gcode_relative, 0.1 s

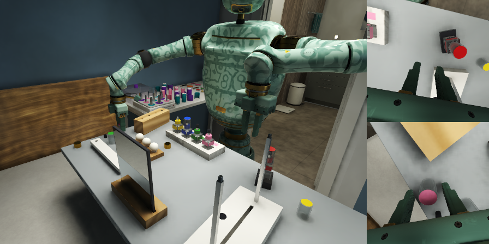R 551 -262 837, -1 -1 -100, 18 98 -1, 51. L 380 299 979, 1 0 -100, 1 100 0, 28. Base. Camera 946 617 1275, -61 -68 -41, -75 66 2

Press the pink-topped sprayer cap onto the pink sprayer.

T1 G91 G1 X0.0 Y0.0 Z0.0 A0.0 B0.0 C0.2 S50.9
